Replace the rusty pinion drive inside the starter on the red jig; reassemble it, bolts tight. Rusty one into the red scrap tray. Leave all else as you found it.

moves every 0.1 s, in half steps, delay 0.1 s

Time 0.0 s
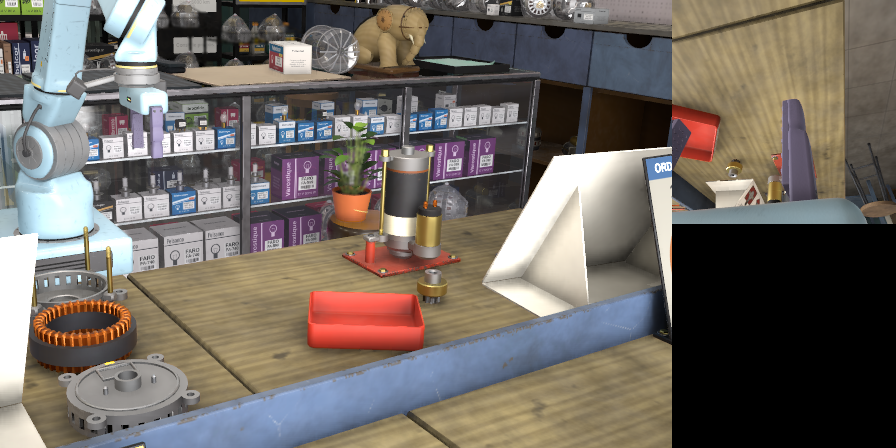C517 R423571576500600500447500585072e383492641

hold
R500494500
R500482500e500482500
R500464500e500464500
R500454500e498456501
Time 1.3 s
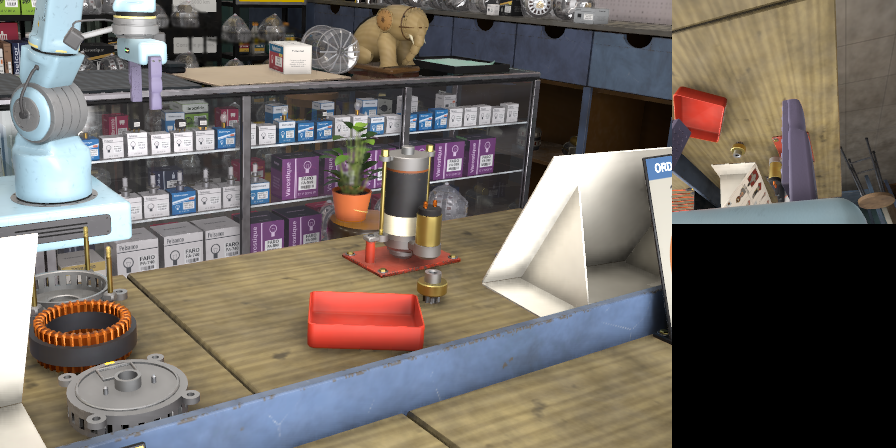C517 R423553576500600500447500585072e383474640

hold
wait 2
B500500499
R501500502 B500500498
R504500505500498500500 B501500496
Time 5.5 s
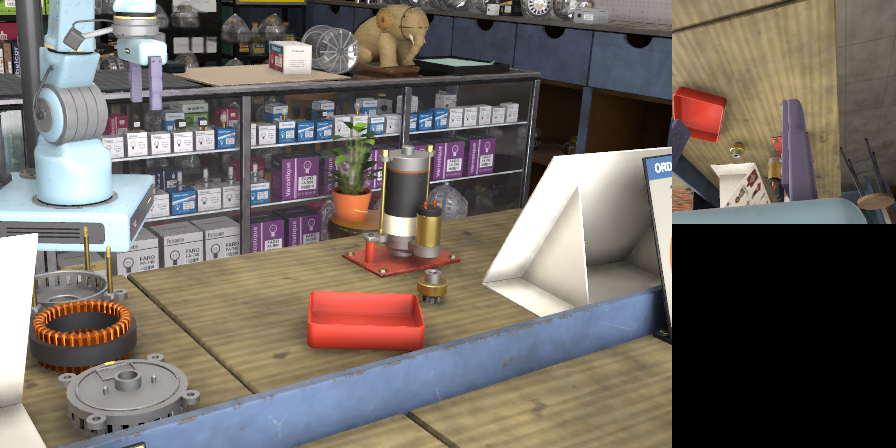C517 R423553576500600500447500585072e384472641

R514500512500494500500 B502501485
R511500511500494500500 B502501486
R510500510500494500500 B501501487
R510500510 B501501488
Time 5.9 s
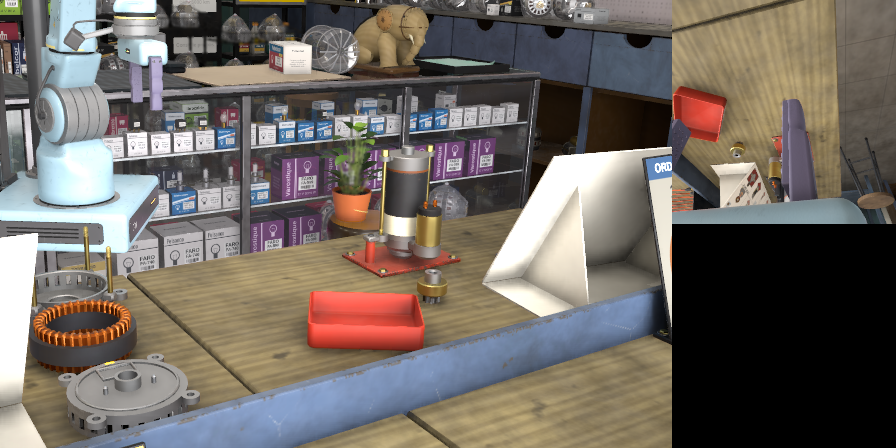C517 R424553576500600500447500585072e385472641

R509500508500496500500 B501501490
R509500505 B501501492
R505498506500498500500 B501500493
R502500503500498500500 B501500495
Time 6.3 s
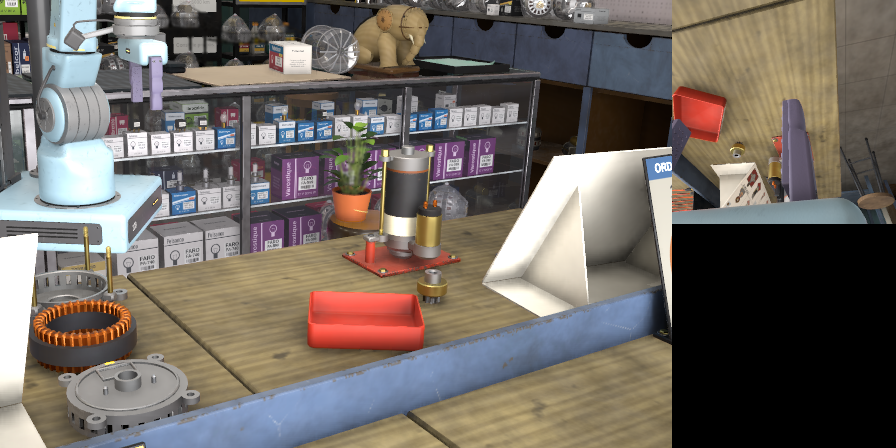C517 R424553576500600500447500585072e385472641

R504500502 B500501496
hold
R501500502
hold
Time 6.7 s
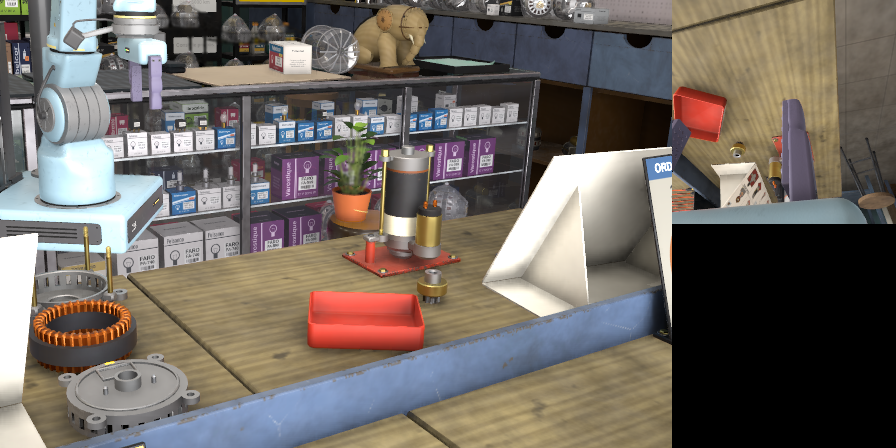C517 R423552576500600500447500585072e385472641

hold
hold
hold
R519500508500516497500
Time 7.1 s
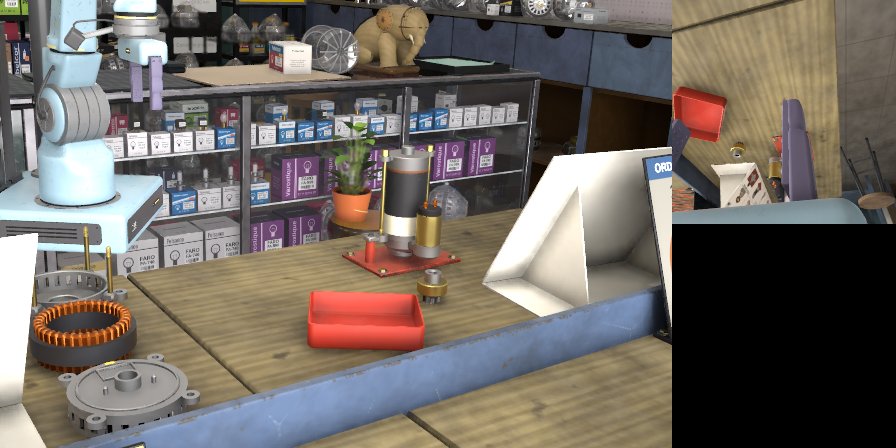C517 R424553576500600500447500585072e385472641

R542502518500536497500
R565504528502554496500
R580504534502568493500
R588504538502574493500
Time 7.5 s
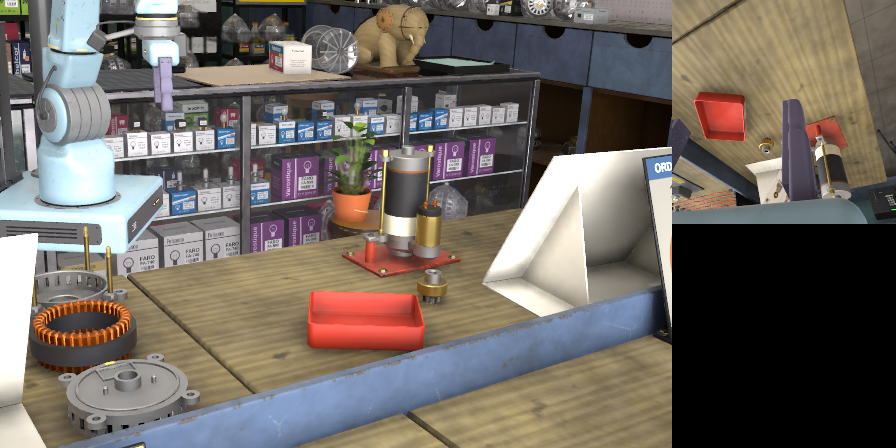C517 R434553581503600500475500597072e387472641

R589504537504576492500
R589506537505576494500
R591504539507578492500
R591504539507578492500
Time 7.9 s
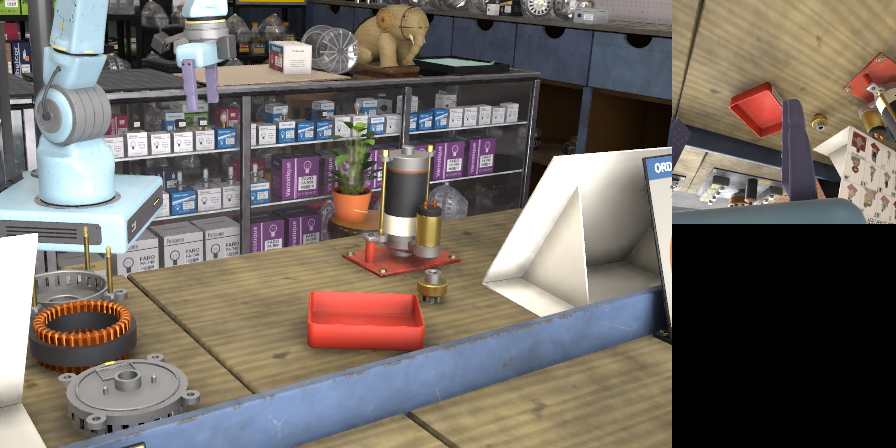C517 R453554589508600500532497595072e393473641

R589504537509578493500
R591506539511578491500
R593506539512580493500
R596504542512582493500
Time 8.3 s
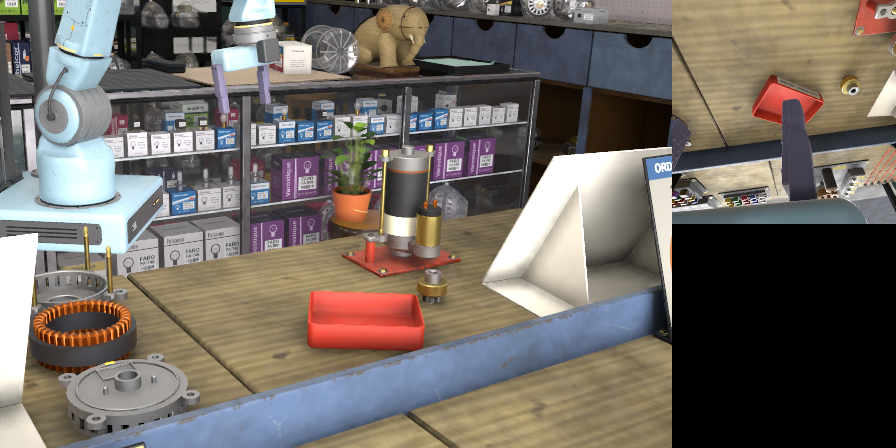C517 R471555596514599501574489566072e402475641

R597504541514584492500
R600504541515586491500
R600504541517586492500
R601506543519584492500
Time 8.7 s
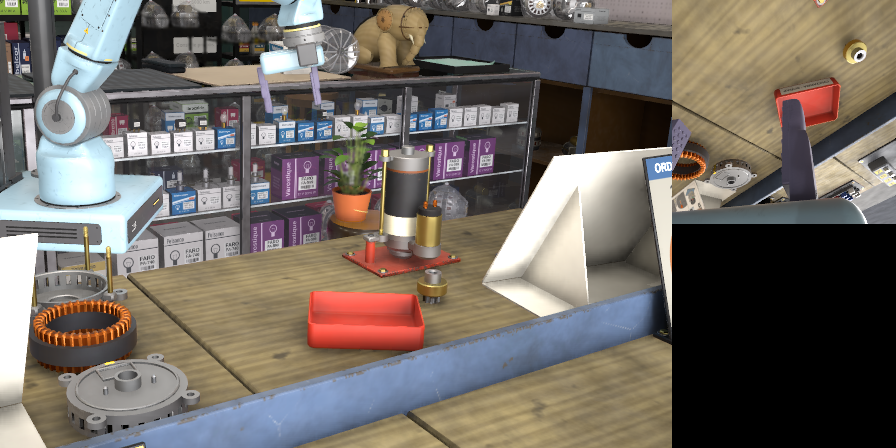C517 R495556607520598501598480500072e415480644

R601506543519584492500
R599504542521584491500
R600504544523584490500
R599504540524582492500
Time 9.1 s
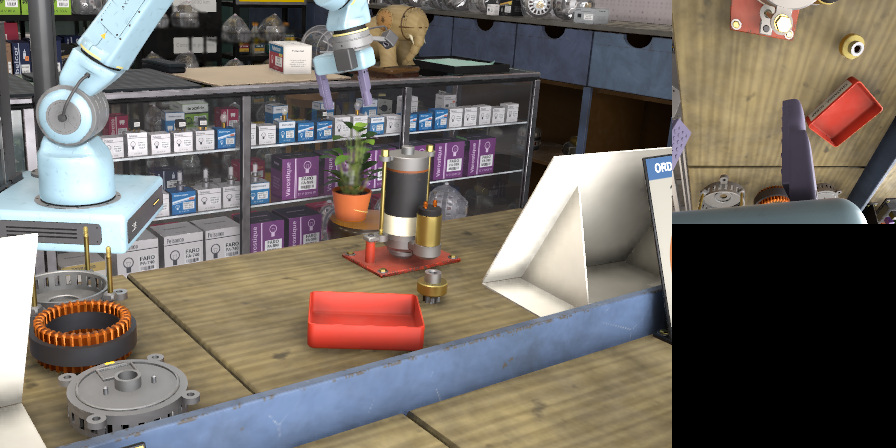C517 R517557617526597502577480439072e431488650

R599506540524582492500
R596508539524580492500
R583510535522568493500
R565516525518554494500
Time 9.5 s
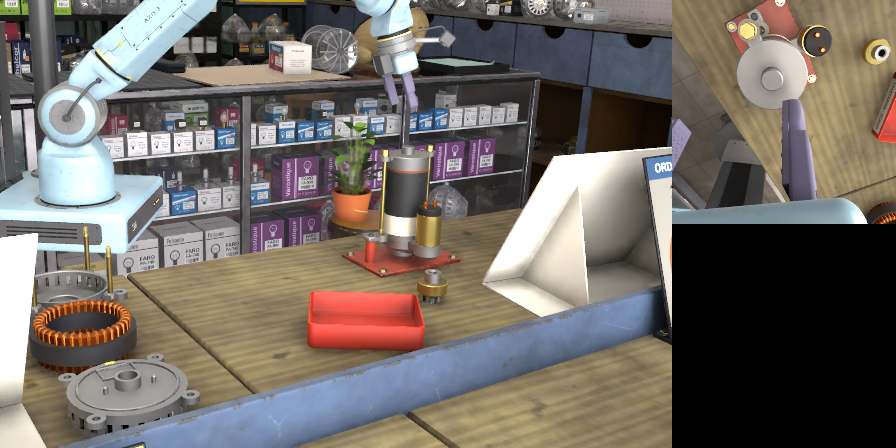C517 R538558626532595502527492404072e446500657

R541528514512534496500
R518532507506516498500
R504522499503506498500
hold
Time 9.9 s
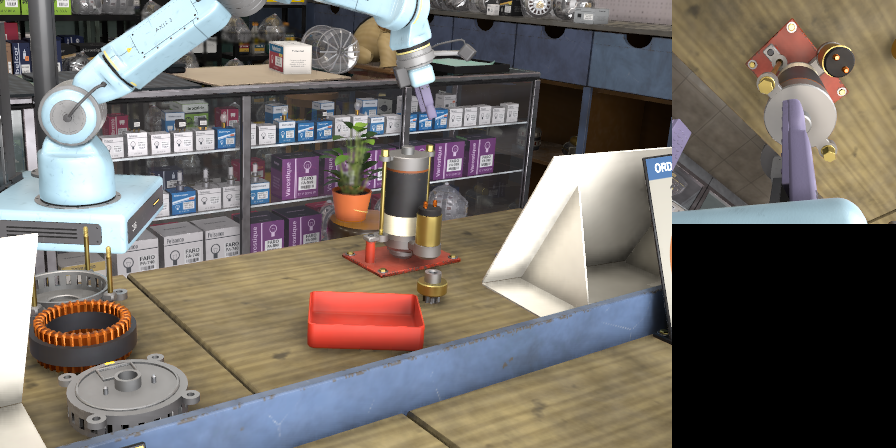C517 R546564629534594502505500400072e453509659

hold
hold
R501506502499500511460
R501512504497500522460
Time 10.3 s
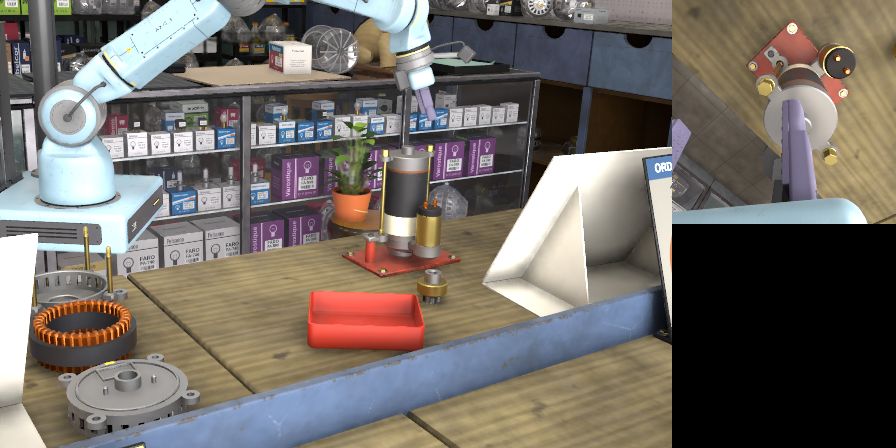C517 R545564629533594502505500400072e453509659

R505520506498500530460
R505518506499500531460
R504524505498500530500
R501530504499500521500
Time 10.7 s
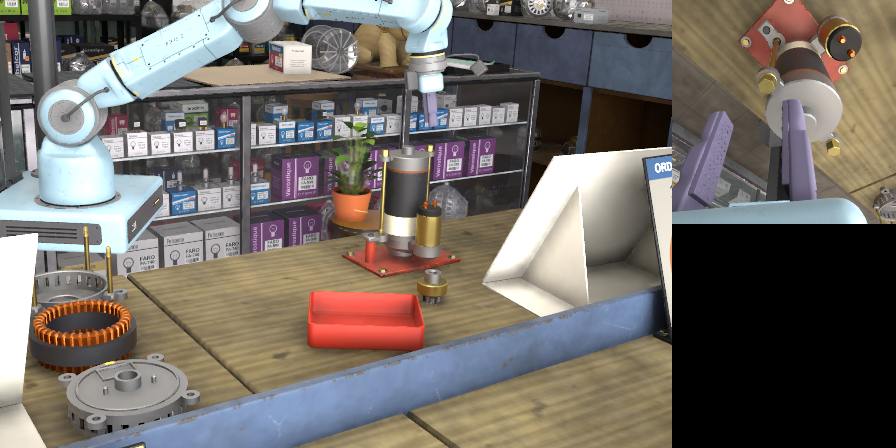C517 R546567631515599500505500400038e461521655

R498526504500502513500
R498514501
R500506500500500503500
hold
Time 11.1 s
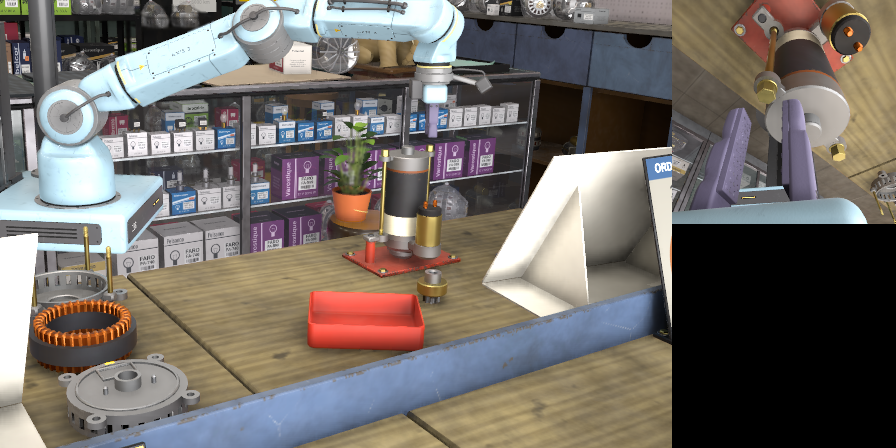C517 R546573631504600500505499400025e466530652

hold
hold
R498510501501500502500
R500522503501498504500
R501530504499498506500
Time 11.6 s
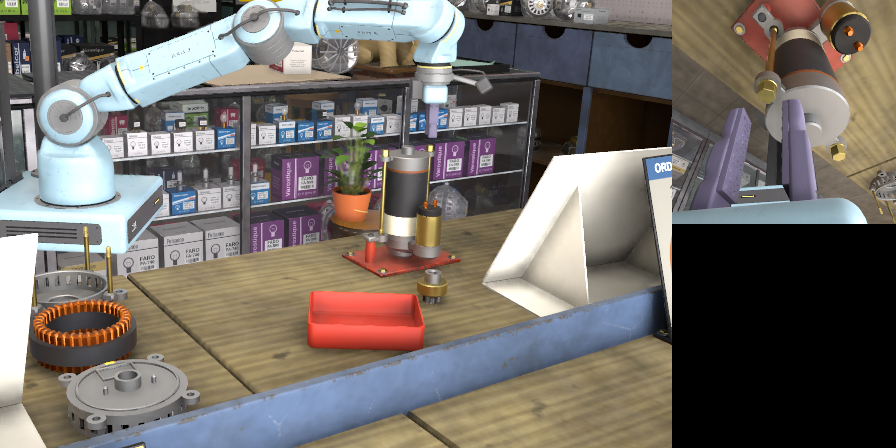C517 R546573631503600500505500400025e466531652

R501528504501500504500
R499518506
R499512506
hold
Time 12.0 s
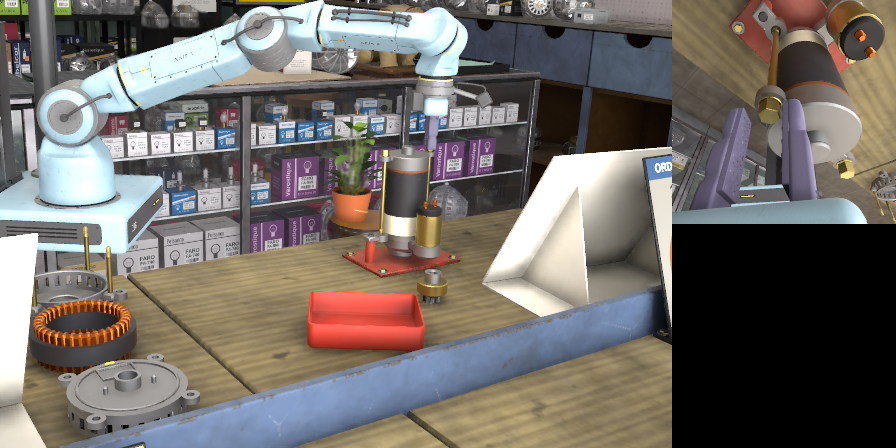C517 R546579632500600500506500400025e467534652

hold
hold
R500500500500500500475
R500500500
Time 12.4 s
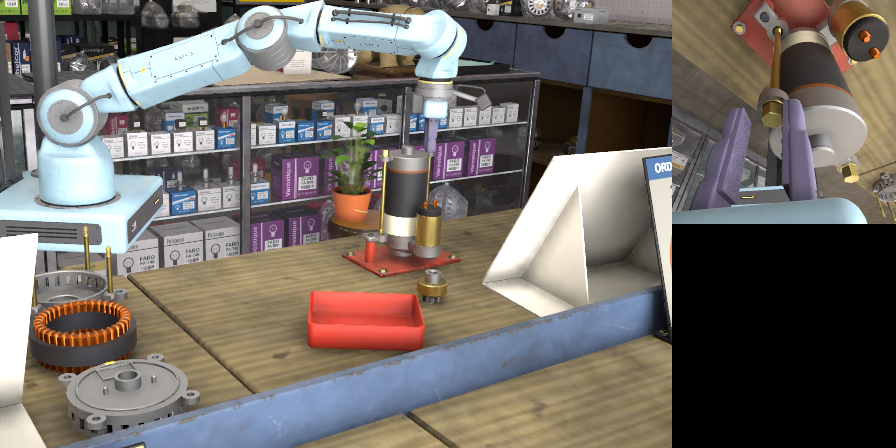C517 R546580633500600500506500400025e467533653

hold
hold
hold
hold
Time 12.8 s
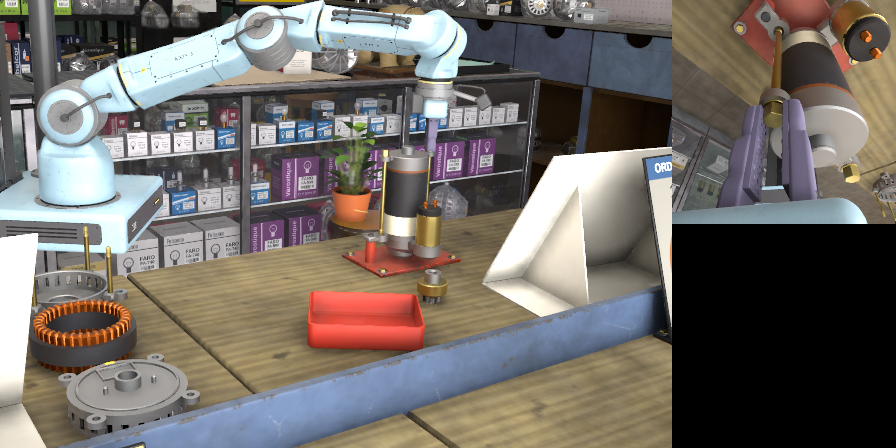C517 R546580633500600500506500400012e467533653

R499500498500498500500
R499500498500484500500
R500500500500466500500
R503500500500438500500
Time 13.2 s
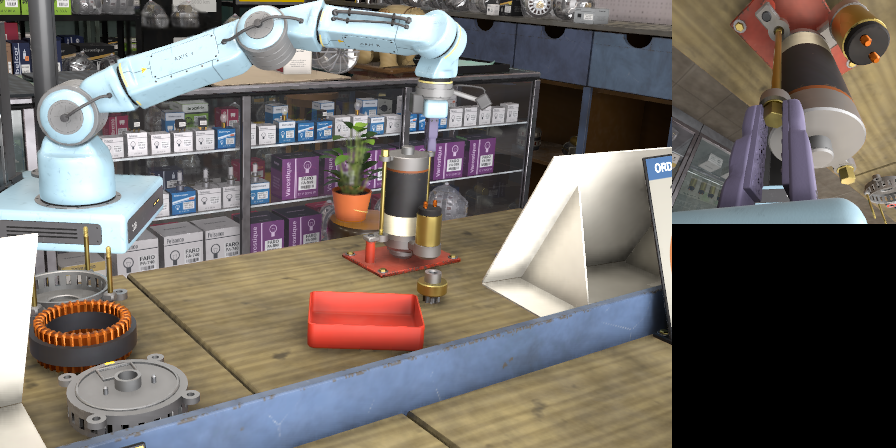C517 R546580633500600500514500401012e467533653

R503500500500412500500
R502500503500400500500
R502500503500398500500
R501500504501398502500
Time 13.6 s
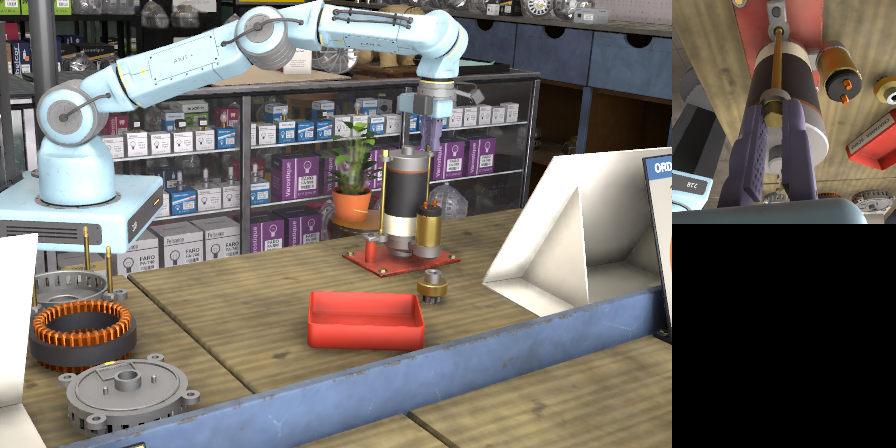C517 R547579633500600500571500429012e467533651

R501500504500394503500
R499500506498396501500
R499500506500396500500
R496500505501398502500
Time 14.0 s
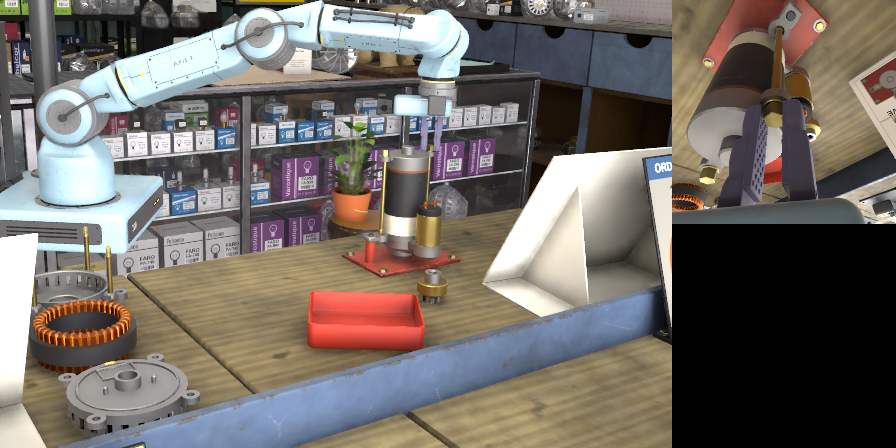C517 R548579634500600500600500500012e467534649

R496500505501398502500
R495500504501396502500
R494500505500392500500
R492500503500390500500
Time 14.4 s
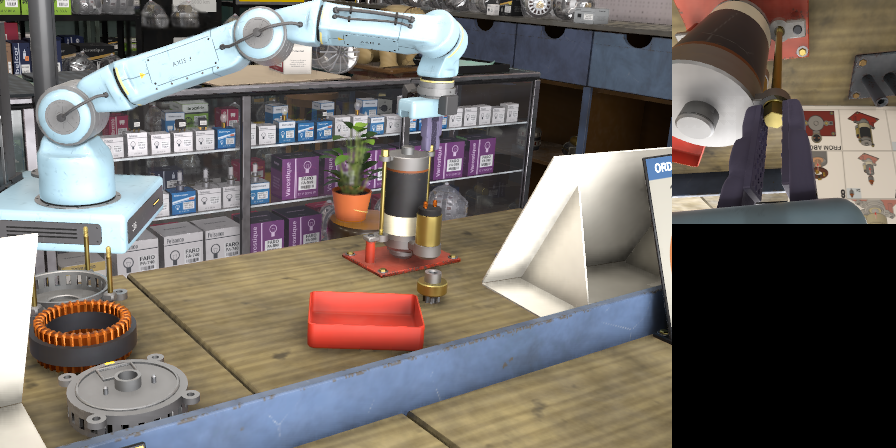C517 R547579636500600500570500571012e467532648

R492500503500392503500
R493500501500390503500
R493500501500392500500
R492500499500392500500
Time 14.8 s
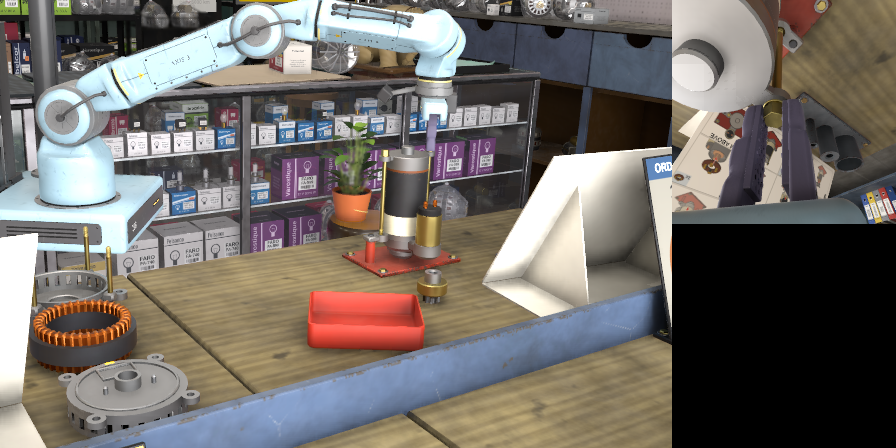C517 R546579636500600500497500600012e465530646

R493500498500394500500
R493500498501396502500
R495500496501398502500
R495500496500398500500
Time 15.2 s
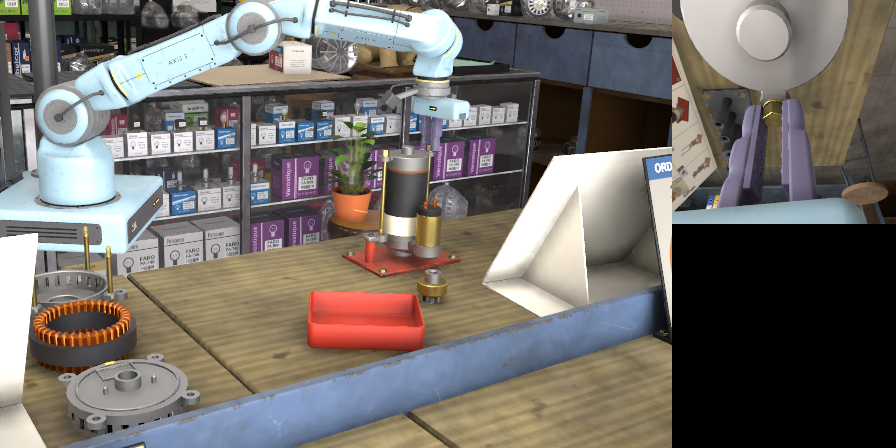C517 R545579636500600500433500574012e464527644

R496500495500398500500
R496500495500396500500
R498500494501398502500
R499500496501410502500
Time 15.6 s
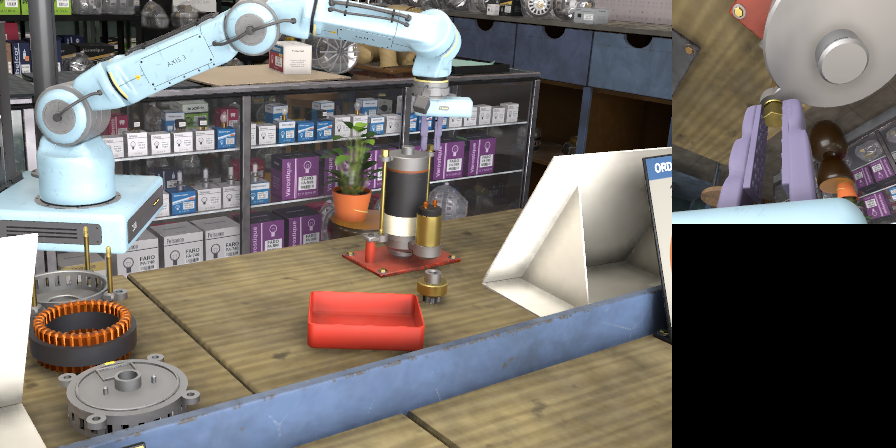C517 R544579634500600500400500497012e463526641

R499500496501434502500
R499500498500460500500
R499500498500482500500
hold
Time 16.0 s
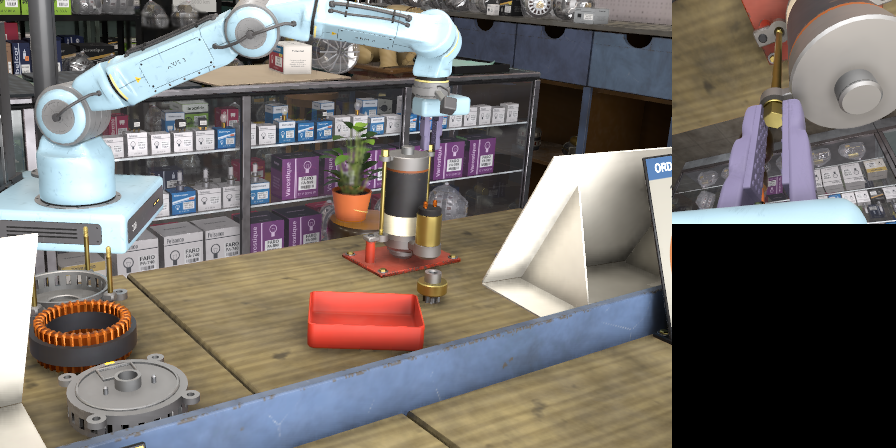C517 R545579634500600500411500455012e463527639

hold
R494500499500502500512
R492500499500504500500
R490500500501516502500
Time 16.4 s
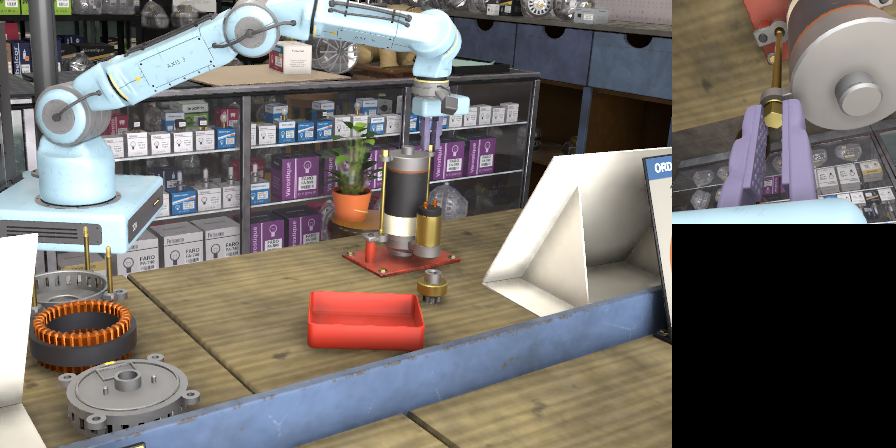C517 R545579634501600500411501454012e463526639

R494500502501534502500
R498502507500564500500
R499498508499590498500
R500498510500600500500
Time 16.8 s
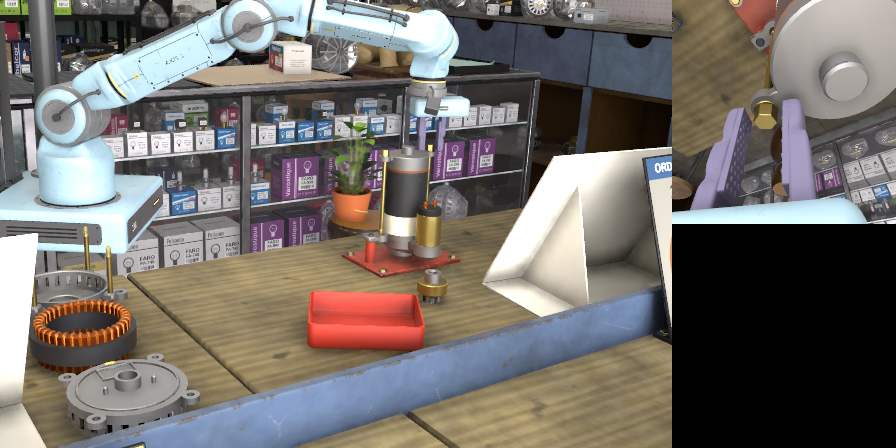C517 R543579634500600500401500488024e462524639

R502502509500602500500
R505502509500604500500
R505500509500604500500
R508500507498604501500
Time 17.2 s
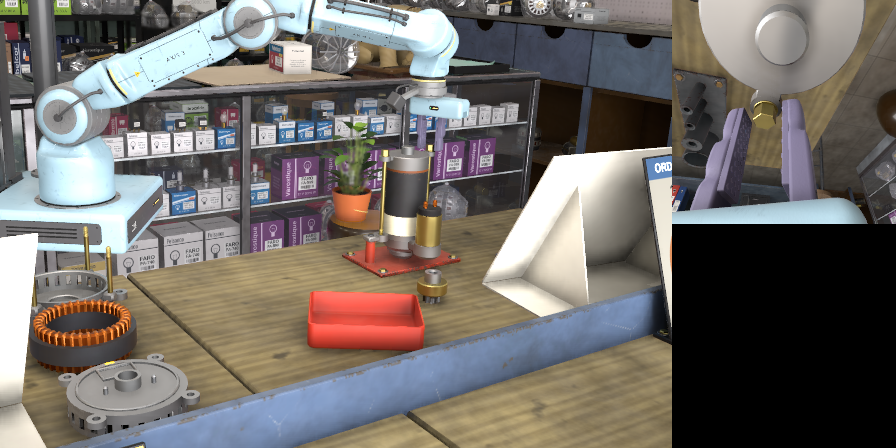C517 R543579636500600500415500553024e462524643

R509500505498604501500
R510500503500608500500
R508500501499608498500
R510500500499610498500
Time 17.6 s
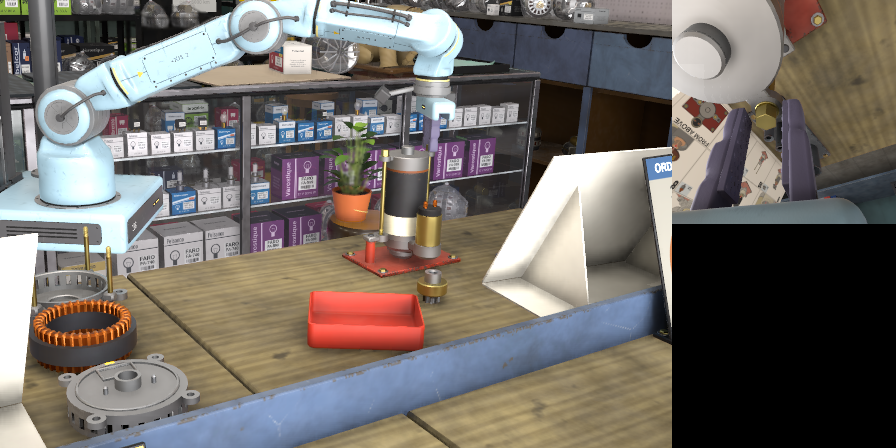C517 R545579637500600500489500599024e464528647

R512500499500612500500
R511500494500612500500
R508502491500612500500
R505500494500608500500
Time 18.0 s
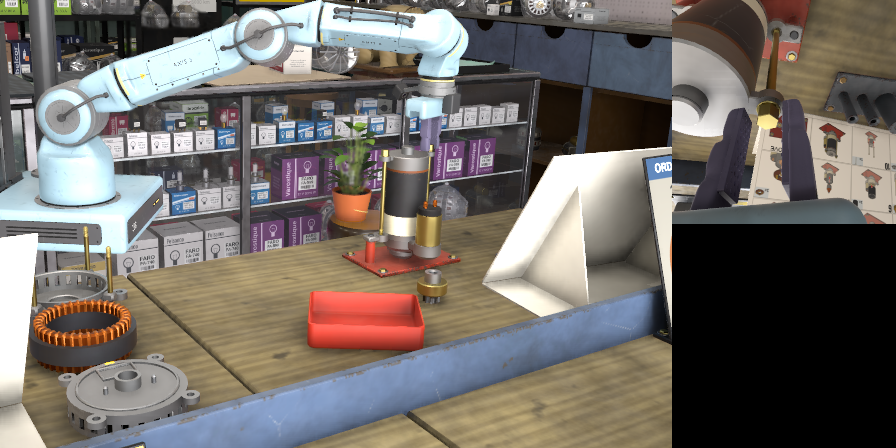C517 R548579637500600500567500574024e467533648

R505500491500606500500
R503500490500604500500
R500500490500606500500
R497500490499606498500
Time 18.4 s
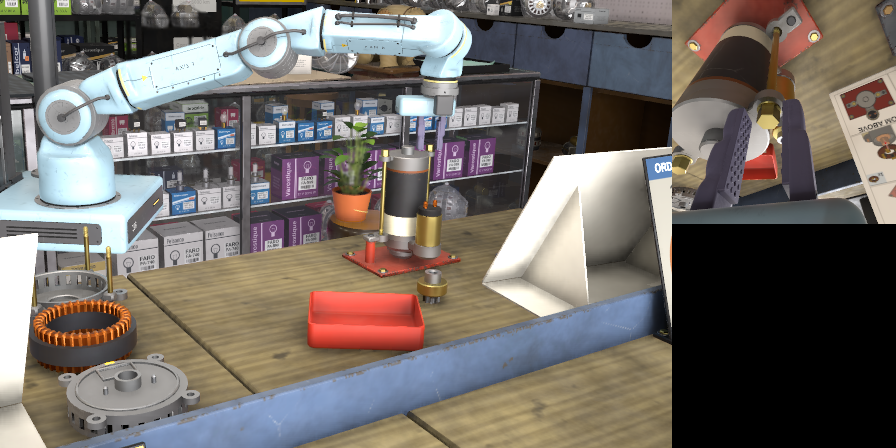C517 R549579635500600500600500503024e469537648

R497502490499602498500
R495500491500600500500
R495498491500600500500
R494500492499600498500
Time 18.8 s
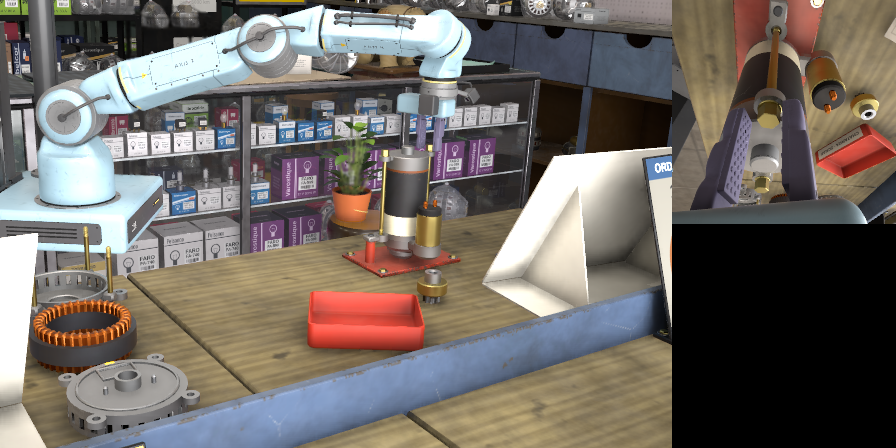C517 R548579633500600500573500432024e469537648

R491498495499600498500
R490498497502596499500
R494500502502574499500
R496500508500550500500
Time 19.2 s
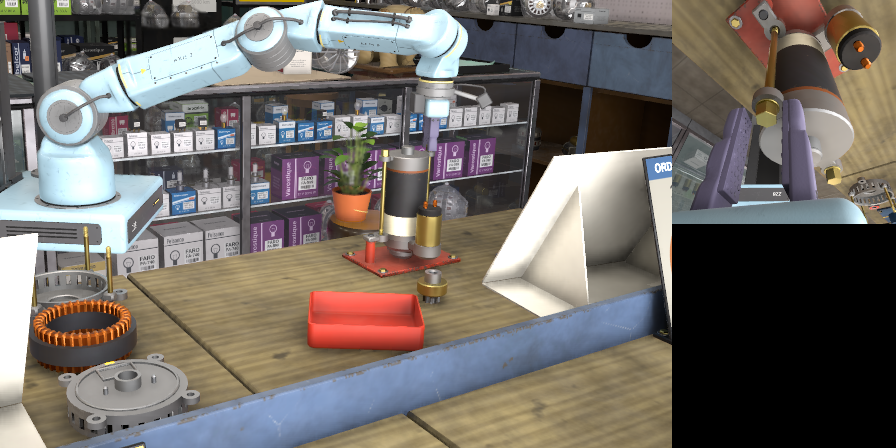C517 R546579632500600500510500401024e467534651

R499500508500522500500
R500500503500506500500
hold
hold
R500500500500500500476
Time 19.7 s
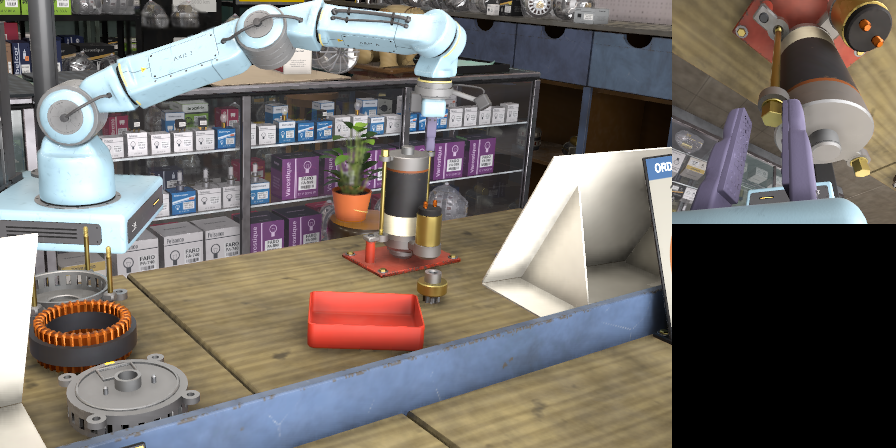C517 R546579633500600500495500400024e467533653

R500500500500498500500
R501500502500484500500
R501500502500466500500
R503500500500438500500
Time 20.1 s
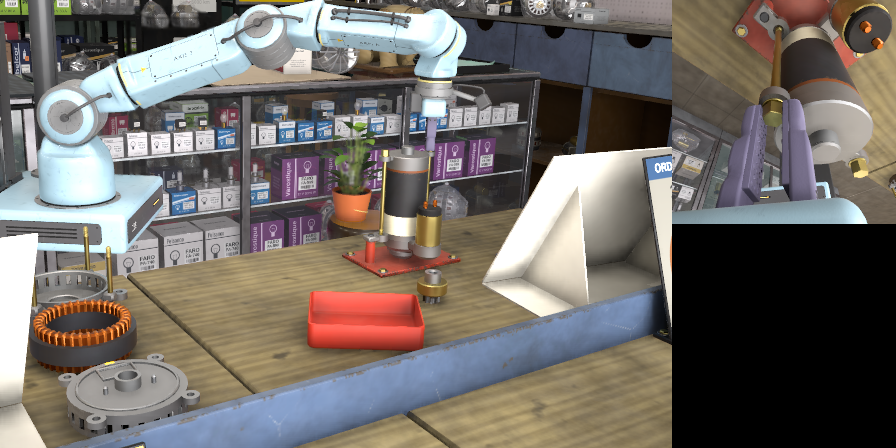C517 R546579633500600500500500400013e467533653

R504500502500412500500
R505500504500400500500
R504500505500394500500
R502500506500396500500
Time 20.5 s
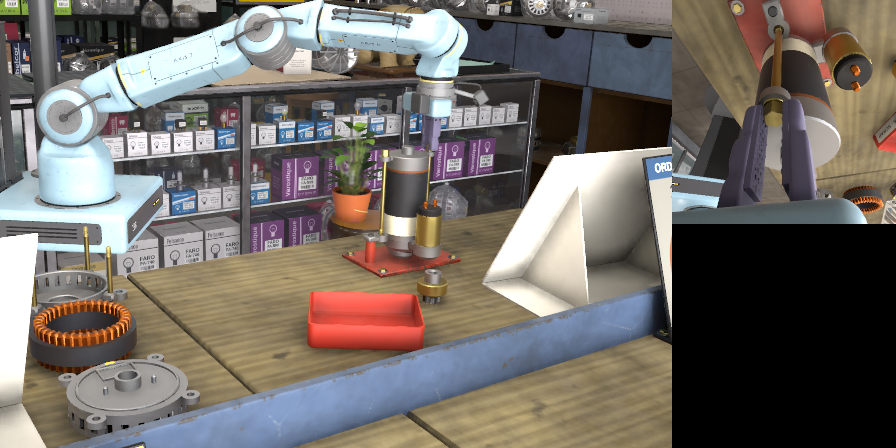C517 R547579633500600500556500417012e467533651

R502500506501394502500
R501502507501394502500
R499502508501394502500
R498502507501394502500
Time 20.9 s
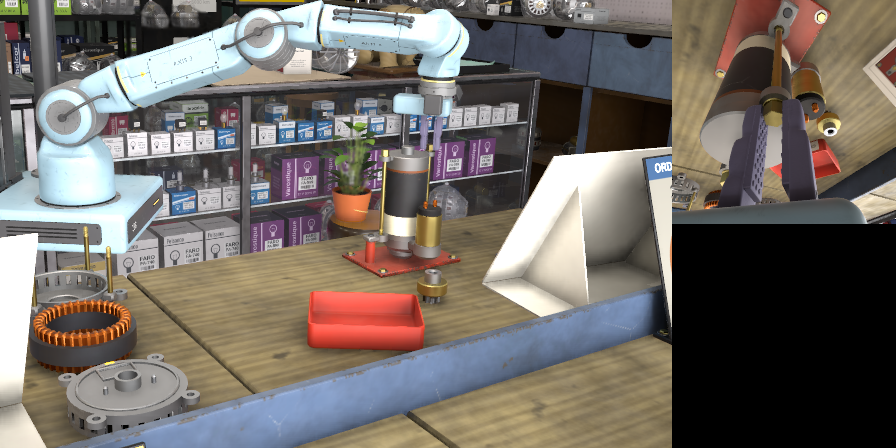C517 R547579634500600500598500481012e467534649

R496502508501394502500
R495502506501396502500
R493502508500394503500
R492502506498394501500
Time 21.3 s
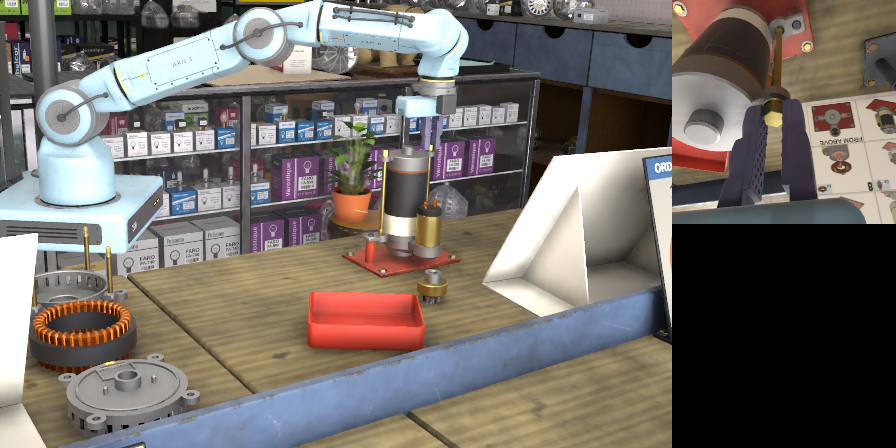C517 R547579635500600500582500557012e467532647

R492502506501396502500
R491502505501396502500
R491502502501394502500
R491502502500396503500
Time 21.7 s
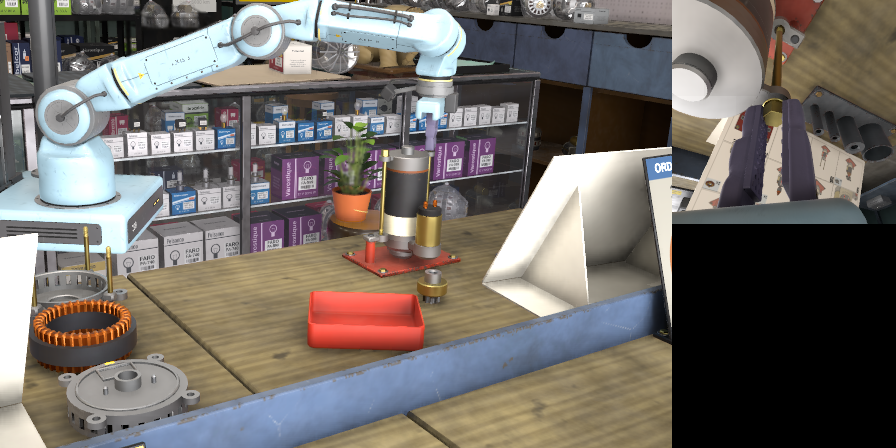C517 R546579636501600500516500599012e465529646

R490502500500398503500
R492502499501394502500
R493502498501394502500
R493502498501396502500
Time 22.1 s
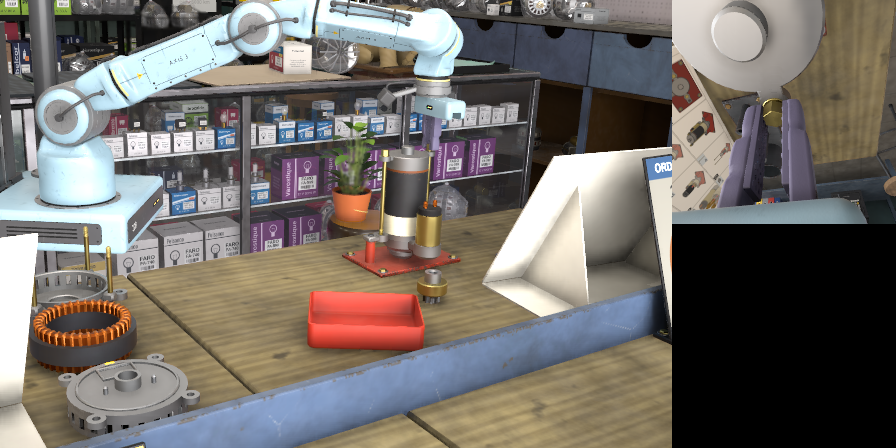C517 R545579636500600500442500581012e464527644

R495502496501398502500
R496502495501400502500
R496502495501400502500
R499502496501402502500
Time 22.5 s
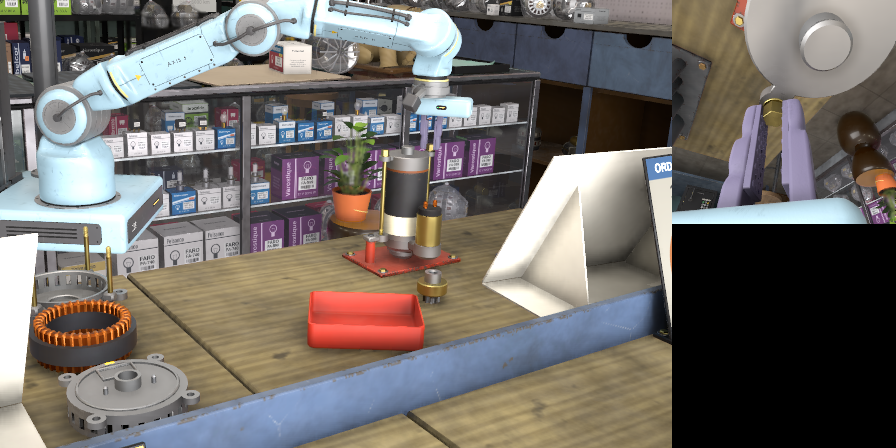C517 R545579635500600500402500518012e463527641

R499502498501424502500
R499504498500450500500
R500504500500474500500
hold
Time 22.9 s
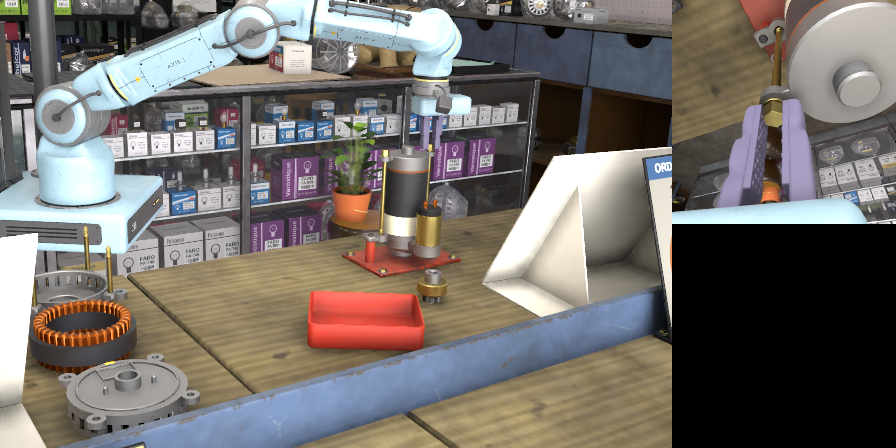C517 R545579634500600500408500461012e463527639

hold
R494502499501502502512
R493502498501504502500
R490502497501516502500
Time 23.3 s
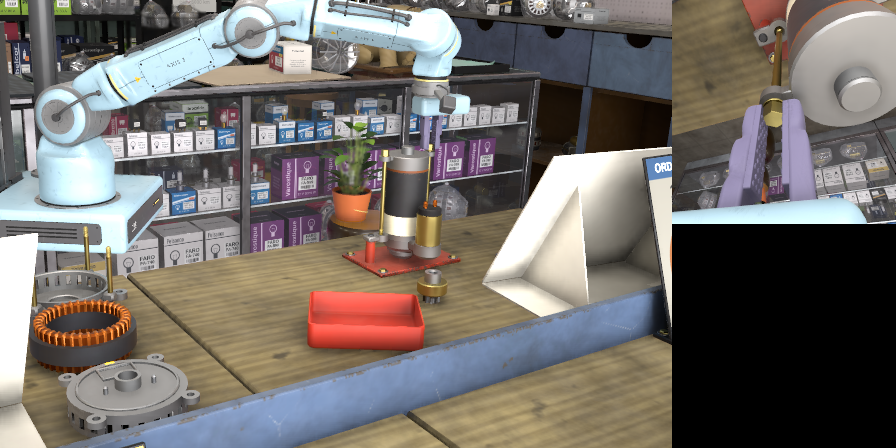C517 R545579634501600500410500457012e463526639

R490502500500536500500
R490502503498566501500
R489502506500590503500
R500502510501600502500
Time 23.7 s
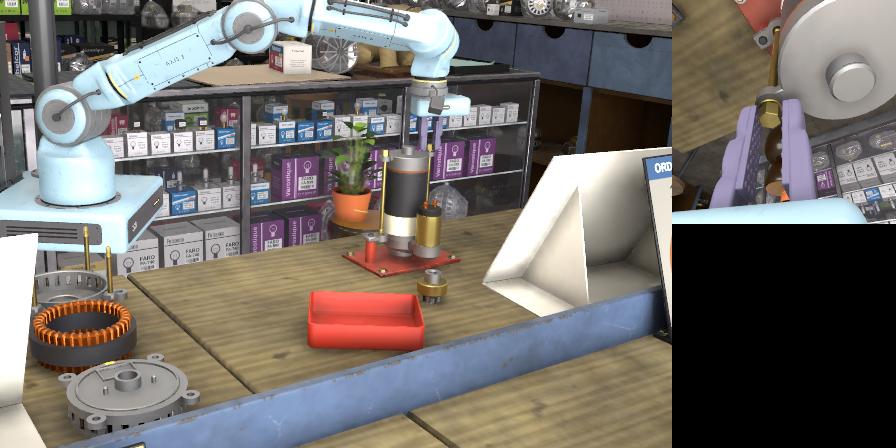C517 R543579634501600500402501482020e462525639

R503502510500602500500
R505500509500604500500
R506500508500604500500
R508500507498606501500
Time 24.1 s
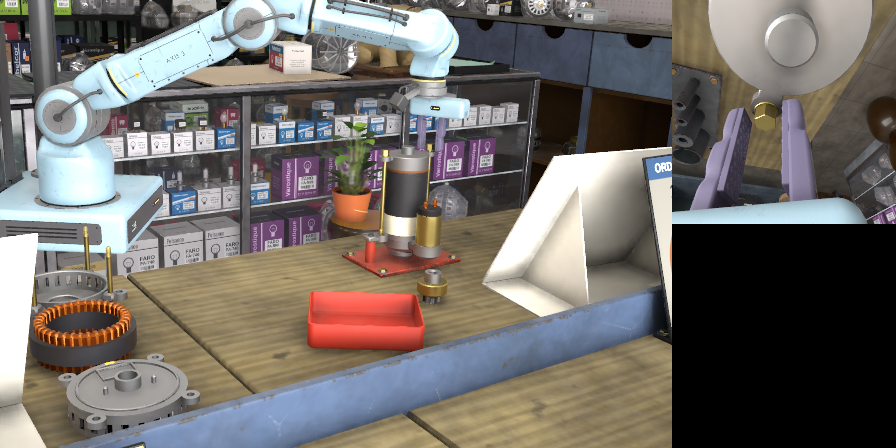C517 R544579636500600500417500555024e462525643

R508500507498604501500
R510500503499606498500
R510500500499610498500
R510500500500610500500
